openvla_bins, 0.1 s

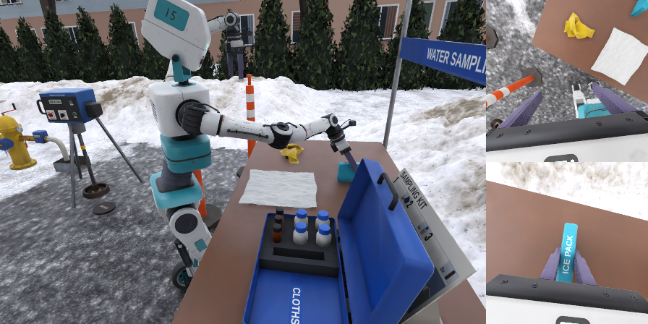R 517 26 1311, 57 77 29, -11 42 -90, 32. L -37 -449 1475, 5 91 41, 39 36 -85, 128. Base. Camera 667, -5 -91 -42

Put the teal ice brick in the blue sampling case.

125 122 124 128 128 128 52 128 128 128 128 128 128 255 128 128 128
